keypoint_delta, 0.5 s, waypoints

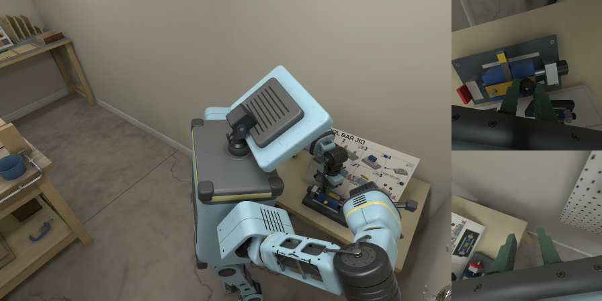R 497 801 463, 64 77 -5, -8 1 -100, 34. L 409 1019 803, 0 100 0, -43 0 90, 23. Base. Camera 1125, -3 69 73, 100 5 0

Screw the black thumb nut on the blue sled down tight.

R500500500 L500501500535500487459500512 B500500500
